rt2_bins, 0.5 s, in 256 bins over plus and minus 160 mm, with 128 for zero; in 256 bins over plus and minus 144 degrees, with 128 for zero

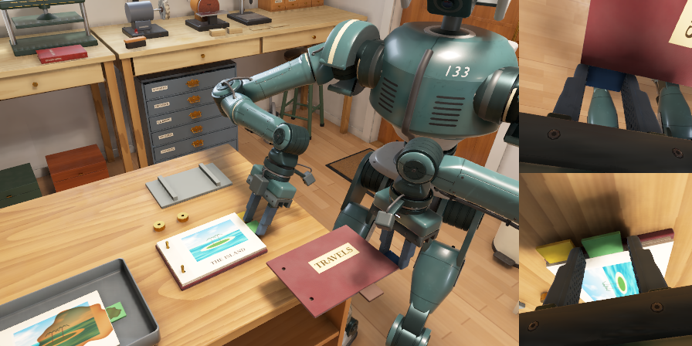R 434 -189 28, 41 -12 -90, 28 96 0, 44. L 371 105 76, 0 0 -100, -27 -96 0, 35. Base. Camera 956 269 617, -63 -54 -55, -66 75 1

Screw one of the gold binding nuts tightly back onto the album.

0 138 111 164 128 131 134 160 143 79 126 128 128 128 209 128 128 128
